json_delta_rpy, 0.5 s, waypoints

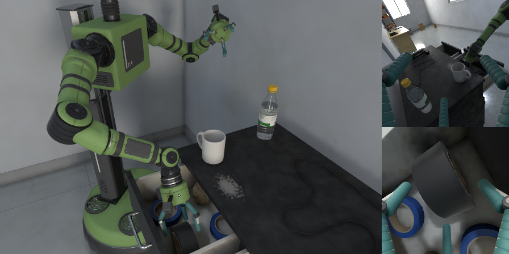R 483 -432 84, 36 -35 -86, -71 -70 -1, 100. L 451 94 507, 25 -96 -11, -94 -26 21, 102. Camera 668 -919 793, -27 80 -55, 95 32 0

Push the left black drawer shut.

{"right": {"position": {"x": 0.0, "y": 0.0, "z": 14.0}, "rotation": {"roll": -0.1, "pitch": 0.7, "yaw": -0.1}}, "left": {"position": {"x": 0.0, "y": -0.2, "z": 0.1}}}
